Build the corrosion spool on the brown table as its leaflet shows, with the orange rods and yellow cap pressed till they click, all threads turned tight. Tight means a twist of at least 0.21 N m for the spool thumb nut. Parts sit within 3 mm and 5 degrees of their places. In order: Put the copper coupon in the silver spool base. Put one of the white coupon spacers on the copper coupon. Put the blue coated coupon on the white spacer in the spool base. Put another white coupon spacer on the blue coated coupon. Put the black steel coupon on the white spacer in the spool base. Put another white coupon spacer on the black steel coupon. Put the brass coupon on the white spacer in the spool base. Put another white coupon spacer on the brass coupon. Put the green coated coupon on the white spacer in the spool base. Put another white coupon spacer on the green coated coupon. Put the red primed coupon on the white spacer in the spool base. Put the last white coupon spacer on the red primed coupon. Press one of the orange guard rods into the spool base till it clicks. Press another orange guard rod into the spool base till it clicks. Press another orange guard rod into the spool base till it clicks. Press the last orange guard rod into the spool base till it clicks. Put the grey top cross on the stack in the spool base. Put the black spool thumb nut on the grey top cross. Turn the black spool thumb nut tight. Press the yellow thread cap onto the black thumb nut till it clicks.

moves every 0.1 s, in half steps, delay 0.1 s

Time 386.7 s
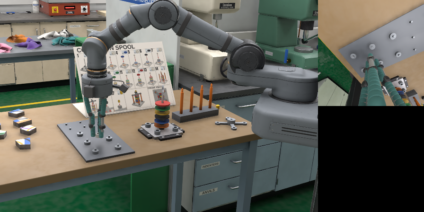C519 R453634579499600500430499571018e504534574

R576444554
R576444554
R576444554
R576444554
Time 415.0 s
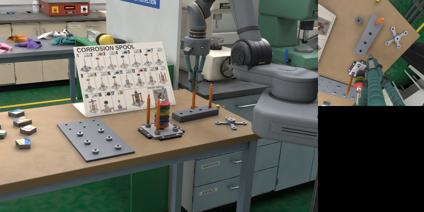C519 R535612642500600501594499533010e559499603

R454500415498462501500
R455508417497462500500
R456516418497464500500
R460520430498468501500
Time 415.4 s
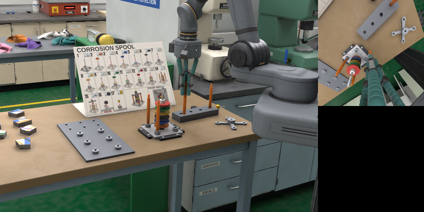C519 R525613624500600500581500559010e554498594

R468520442500474500500
R479516461500482500500
R488510479498490501500
R494504492498496501500
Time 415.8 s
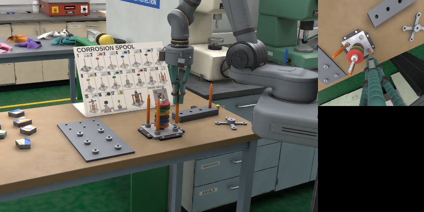C519 R519616614501600501570499571010e550498590

hold
hold
hold
hold
hold
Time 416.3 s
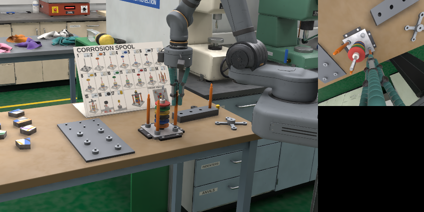C519 R519617613500600500569500572010e550499590

hold
R502502499
R502504499
R502506499
R502506499
R500506500
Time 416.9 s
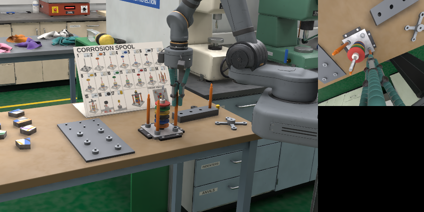C519 R519618613500600500569500572010e549499590

R500506500
R500506500
R500508500
R500510500
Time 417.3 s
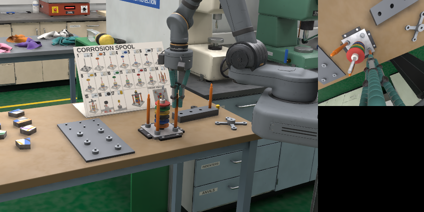C519 R519619612500600500569500572010e548499591

R500514500
R500516500
R500520500
R500518500
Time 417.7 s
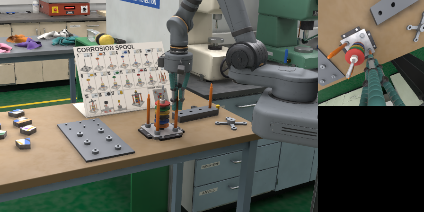C519 R519622613500600500569500572010e546501593

R503520500
R501520502
R501522502
hold
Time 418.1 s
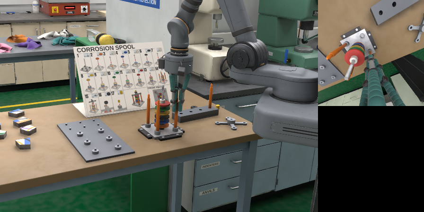C519 R519623612499600500569500572010e546501593

hold
R500510500
R500500500
R501498502
R501496502
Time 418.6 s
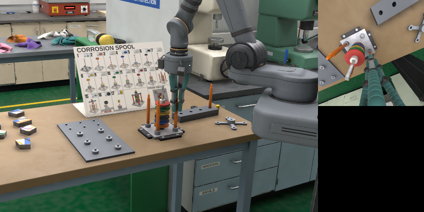C519 R519623612500600500569500572010e546501592

hold
hold
R501496502500500500519
R501494502
R500494500
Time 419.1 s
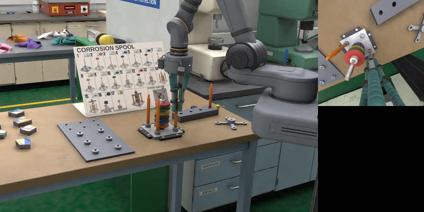C519 R519623613500600500569500572012e546500592

R499494498
R499474498
R501450502
R506426508500502500500
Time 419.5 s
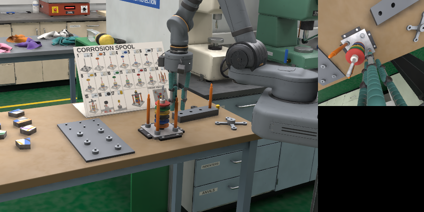C519 R519620613500600500569500572029e548499591

R514414520
R530428545499504498500
R544456569
R553484585499502498500
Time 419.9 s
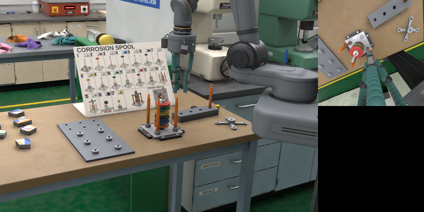C519 R524602619500600501571500571029e561495588

R558502589500502500500
R561512589500504500500
R560514590
R557516590500502500500
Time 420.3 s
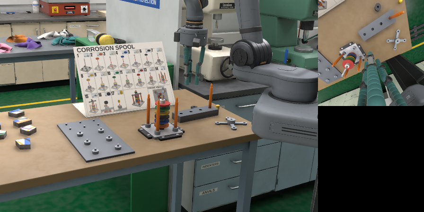C519 R536603638500600500572500569029e566496601

R558518589
R559518586502502499500
R559518586503504500500
R551518579
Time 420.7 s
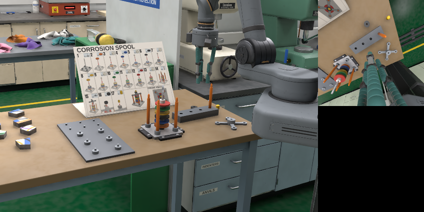C519 R547606654500600499573501569029e569499612

R543514567
R531510547502502499500
R517506527
R508502511
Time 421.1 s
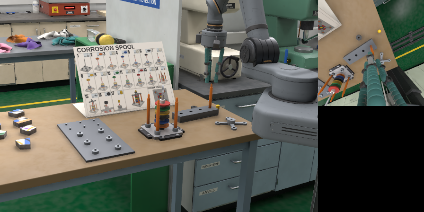C519 R557609668500600499574501568029e573502623

R502500503
hold
hold
R500520500
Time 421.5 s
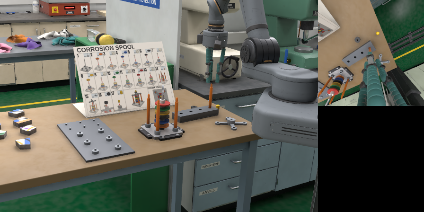C519 R558609670500600500574500567029e574503624

R501540502
R501550502
R503550500
R502546499
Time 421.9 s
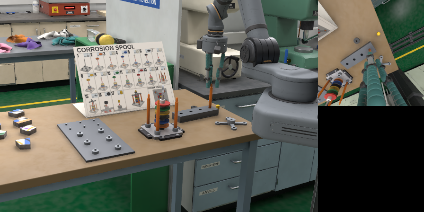C519 R558616670500600500574500567029e572505627

R500540500
R500524500
R500508500
hold
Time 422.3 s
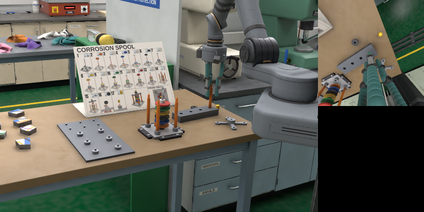C519 R558625670500600500574500567029e571508632

hold
R500500500500500500477
hold
hold
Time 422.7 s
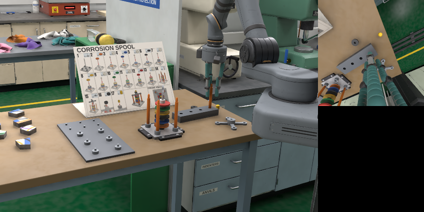C519 R558625670500600500574500567026e571508632

hold
hold
hold
hold
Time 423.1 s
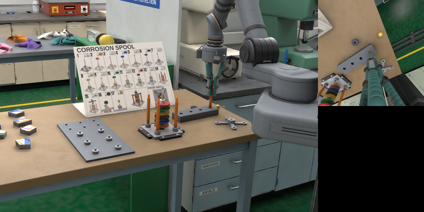C519 R558625670500600500574500567011e571508632

hold
R500496500500498500500
R500484500500490500500
R500468500500480500500
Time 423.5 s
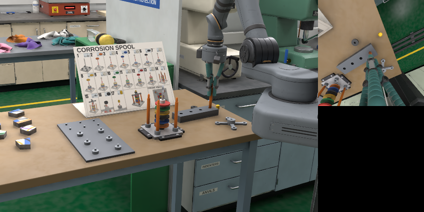C519 R558624670500600500574500568010e571508632

R499454498500472500500
R495448496500466500500
R483458487500462500500
R471472477498462501500
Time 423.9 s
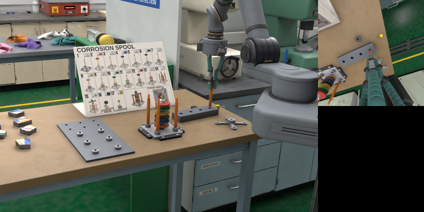C519 R558615670500600501559499581010e573504627

R460486465498462501500
R455494461500462500500
R453496458500464500500
R451496459499464498500
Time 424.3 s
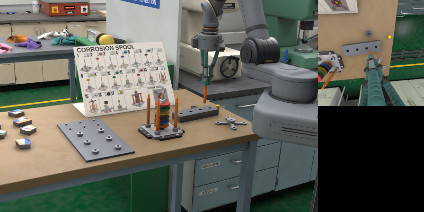C519 R550611663500600501534500594010e570502621

R451496459497462500500
R451496459498462501500
R454496459500464503500
R454496459500462500500
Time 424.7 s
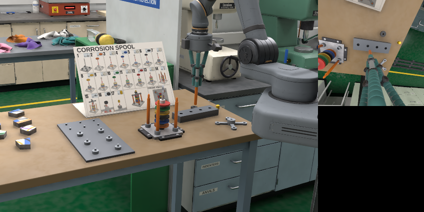C519 R540611655500600500507500600010e565501616

R453498458500462500500
R451500459498462501500
R454504459498464501500
R455506461500464500500
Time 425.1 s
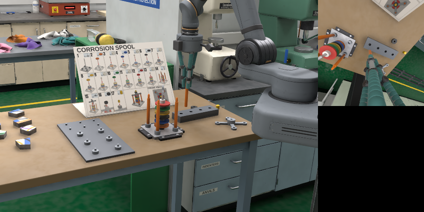C519 R529610646500600500478500598010e560501611

R455510461500462500500
R455514461500462503500
R455518461500462503500
R456520463500464500500
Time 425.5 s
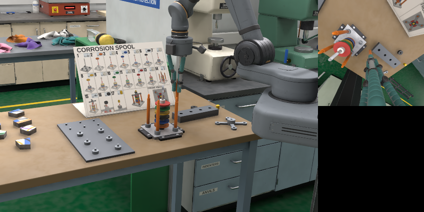C519 R519612637500600500452500588010e554502608

R462518468500470500500
R470516475498476501500
R481508484500484503500
R490504493501490502500
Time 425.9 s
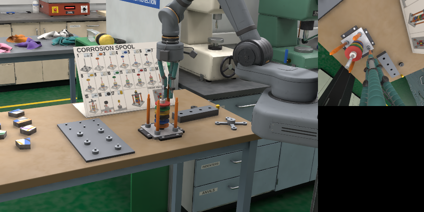C519 R511616630500600500433501575010e548504606

hold
hold
R500500500
hold
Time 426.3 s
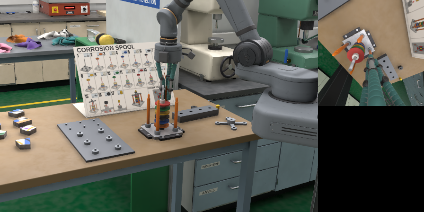C519 R510617629500600500430500572010e547504605

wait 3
R501502502
R501504502
R500506500
R500506500
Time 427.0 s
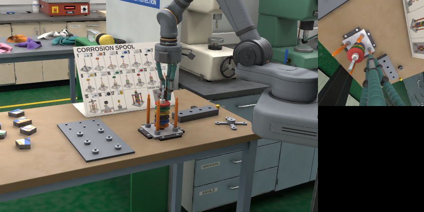C519 R510618629500600500430500572010e546504606

R500506500
R500506500
R500506500
R500508500
